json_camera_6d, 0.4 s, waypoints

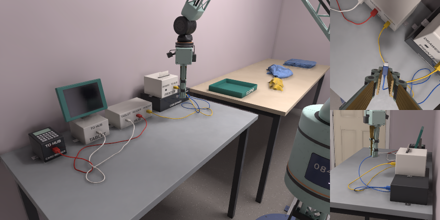R 94 -91 1194, 0 93 38, 10 -37 92, 16. Camera 1358, 1 -92 -39
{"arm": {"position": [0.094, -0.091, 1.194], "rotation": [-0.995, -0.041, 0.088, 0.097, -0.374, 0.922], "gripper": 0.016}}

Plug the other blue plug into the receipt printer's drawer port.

{"arm": {"position": [0.067, -0.121, 1.253], "rotation": [-0.871, -0.194, 0.452, 0.492, -0.336, 0.803], "gripper": 0.000}}
